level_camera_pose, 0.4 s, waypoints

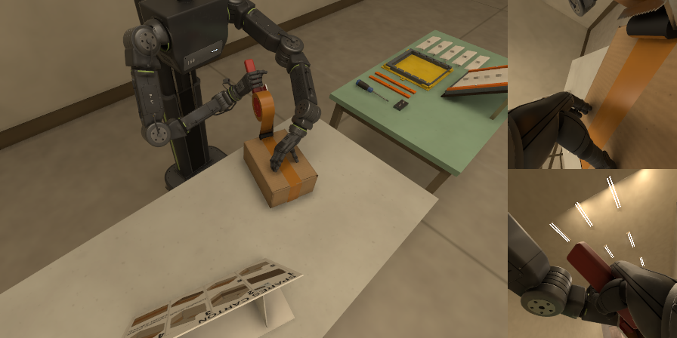R 61 613 955, 93 -11 35, 7 -88 -48, 0, tips 17 52 89, 15 54 106, 4 25 71, -8 23 71, -17 32 77. L 141 779 650, 16 91 -39, 92 1 40, 81, tips 12 9 104, 16 -87 105, 4 -88 106, -10 -88 102, -24 -87 86. Base. Camera 893, 3 78 62, 100 -4 0
R515653489593489535507412452000t500500500i500500500m500500500r500500500l500500500 L535695413516591461592501540081t500500500i500500500m500500500r500500500l500500500 B500500500

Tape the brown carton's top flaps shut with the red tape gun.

R510657500591487539499404471000t503519483i500491498m501499495r500497494l503494494 L535698413517591461592500540080r500501500l500501500
